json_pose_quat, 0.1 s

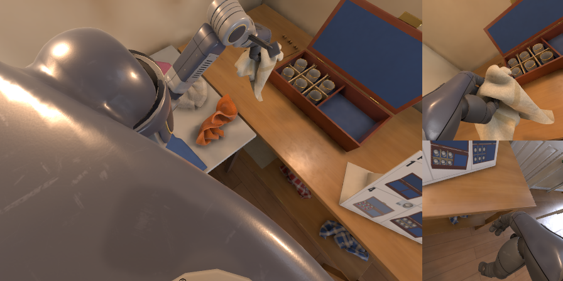R 251 -501 863, -10 14 -99, 59 -79 -17, 62, tips 15 8 124, 24 85 125, 6 85 125, -10 40 66, -21 39 60. L 498 246 1064, 18 1 -98, -98 -3 -18, 0, tips 24 -54 116, 20 -72 125, 4 -47 126, -12 -52 122, -28 -102 103. Base. Head 44 68. Camera 73 39 1465, 27 26 -93, 69 -72 0
{"right": {"position": [0.251, -0.501, 0.863], "rotation": [0.082, -0.945, -0.315, 0.026], "gripper": 0.062, "thumb": [0.015, 0.008, 0.124], "index": [0.024, 0.085, 0.125], "middle": [0.006, 0.085, 0.125], "ring": [-0.010, 0.040, 0.066], "little": [-0.021, 0.039, 0.060]}, "left": {"position": [0.498, 0.246, 1.064], "rotation": [0.065, -0.714, 0.695, -0.062], "gripper": 0.000, "thumb": [0.024, -0.054, 0.116], "index": [0.020, -0.072, 0.125], "middle": [0.004, -0.047, 0.126], "ring": [-0.012, -0.052, 0.122], "little": [-0.028, -0.102, 0.103]}, "base": [0.000, 0.000, 0.000], "head": [0.764, 1.188]}

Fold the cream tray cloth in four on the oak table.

{"right": {"position": [0.252, -0.500, 0.863], "rotation": [0.081, -0.945, -0.316, 0.026], "thumb": [0.015, 0.009, 0.124], "ring": [-0.010, 0.041, 0.066]}, "left": {"rotation": [0.064, -0.714, 0.694, -0.062], "thumb": [0.021, -0.070, 0.106], "index": [0.020, -0.058, 0.122], "middle": [0.005, -0.035, 0.119]}}
